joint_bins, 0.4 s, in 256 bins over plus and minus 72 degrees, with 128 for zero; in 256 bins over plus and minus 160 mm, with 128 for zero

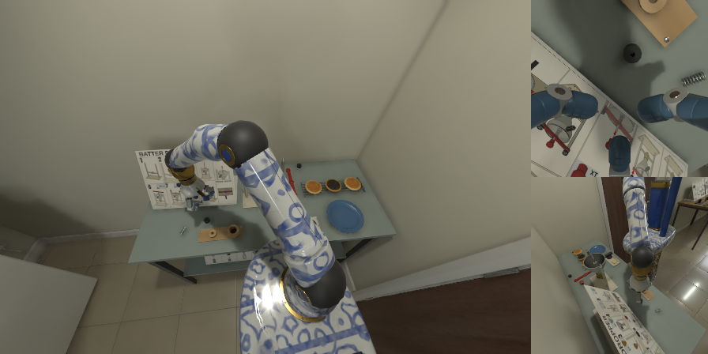R joints -27 42 18 90 -15 51 -48, 459 327 147, -1 0 -100, -14 99 0, 34, tips 0 -27 134, 20 12 133, -21 12 133. Torso joints 587. Base. Camera 14 135 805, 61 -13 -78, -21 -98 0

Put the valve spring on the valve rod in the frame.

120 148 137 116 112 124 95 58 128 135 125 130 129 129 126 129 128 128 128 128 128
